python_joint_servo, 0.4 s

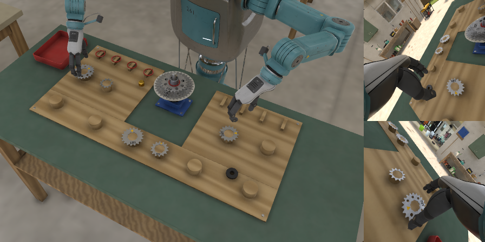R joints 100 53 -92 93 80 -49 14, 617 -237 70, 2 1 -100, 87 50 2, 95, tips 15 -8 124, 24 102 126, 6 102 125. L joints 123 80 -96 97 97 -67 -3, 530 429 188, 0 0 -100, -94 35 0, 51, tips 15 -13 125, 24 -80 126, 6 -80 125. Torso joints 217. Base. Camera 1160 662 960, -50 -36 -79, -61 79 2
right.servo_j([1.744, 0.920, -1.601, 1.624, 1.395, -0.857, 0.243])
right.gripper.move(0.095)
right.move_thumb(0.015, -0.008, 0.124)
right.move_index(0.024, 0.102, 0.126)
right.move_middle(0.006, 0.102, 0.125)
left.servo_j([2.143, 1.397, -1.677, 1.692, 1.696, -1.167, -0.054])
left.gripper.move(0.051)
left.move_thumb(0.015, -0.013, 0.125)
left.move_index(0.024, -0.080, 0.126)
left.move_middle(0.006, -0.080, 0.125)
torso.move(0.217)
base.move(0.000, 0.000, 0.000)

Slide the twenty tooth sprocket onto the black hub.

right.servo_j([1.705, 0.918, -1.610, 1.618, 1.363, -0.814, 0.251])
right.move_thumb(0.015, -0.007, 0.124)
left.gripper.move(0.052)
